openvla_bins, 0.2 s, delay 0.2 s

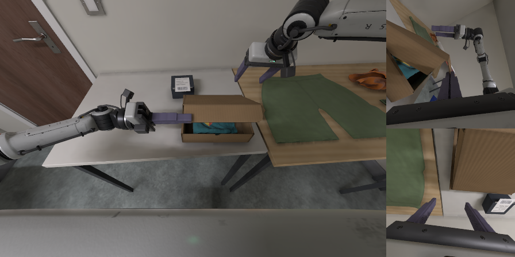R 230 -204 527, -1 11 99, -100 -6 -1, 92. L -17 -31 405, 100 0 0, 0 -32 -95, 2. Base. Head 0 54. Camera 487, 0 -58 -81

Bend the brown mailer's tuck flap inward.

111 126 139 124 127 127 183 127 133 135 156 128 128 3 128 128 128 128 128
